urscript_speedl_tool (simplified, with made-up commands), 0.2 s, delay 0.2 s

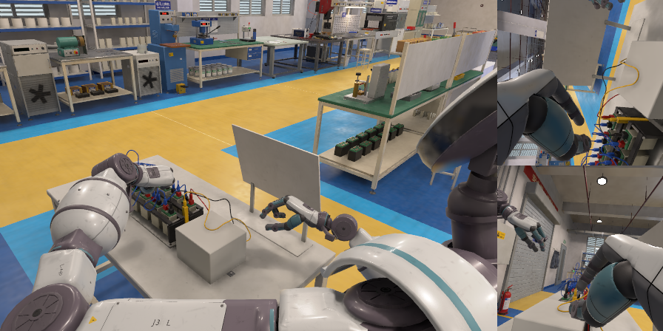R 87 677 964, -83 54 9, -43 -74 51, 9, tips 21 37 153, 23 78 155, 9 54 93. L -282 574 984, -26 70 67, -87 14 -48, 8, tips 21 -38 154, 23 -78 155, 8 -54 93. Base. Camera 920, 1 44 90, 100 -3 0

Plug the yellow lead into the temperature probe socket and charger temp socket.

right: speedl(in_tool([0.073, 0.027, -0.083, 0.00, 0.00, 0.00]), a=5)
right: rq_move(236)
right: set_thumb([0.000, 0.000, 0.000])
right: set_index([0.000, 0.000, 0.000])
right: set_middle([0.000, 0.000, 0.000])
left: speedl(in_tool([0.004, 0.006, -0.035, 0.00, 0.00, 0.00]), a=5)
left: rq_move(238)
left: set_thumb([0.000, 0.000, 0.000])
left: set_index([0.000, 0.000, 0.000])
left: set_middle([0.000, 0.000, 0.000])
set_base([0.000, 0.000, 0.00])
